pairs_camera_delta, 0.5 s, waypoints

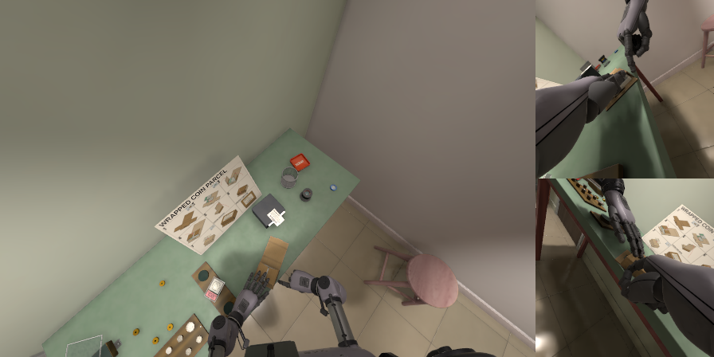R 117 488 853, -17 37 91, -96 -27 -7, 0, tips 33 78 94, 26 110 121, 5 40 64, -11 38 58, -27 36 55. L -64 537 843, 10 18 98, -58 81 -9, 30, tips 55 -104 74, 30 -143 97, 5 -153 102, -20 -144 98, -44 -122 85. Base. Camera 1834, 0 -41 -91

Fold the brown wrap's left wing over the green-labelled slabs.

R: position x=-19 y=-2 z=+1 rotation rx=+0.0 ry=+1.0 rz=+2.0 thumb thumb_x=+0 thumb_y=-1 thumb_z=+0 index index_x=+0 index_y=+0 index_z=+0 middle middle_x=+0 middle_y=+0 middle_z=+0 ring ring_x=+0 ring_y=+0 ring_z=+0 little little_x=+0 little_y=+0 little_z=+0 | L: position x=-13 y=+1 z=+8 rotation rx=-1.9 ry=-0.4 rz=+2.5 grip=-15 thumb thumb_x=+0 thumb_y=+0 thumb_z=+0 index index_x=+0 index_y=+2 index_z=+3 middle middle_x=+0 middle_y=+12 middle_z=+11 ring ring_x=+0 ring_y=+2 ring_z=+2 little little_x=+0 little_y=+0 little_z=+0 | base forward=+0 left=+0 turn_left=+0.0
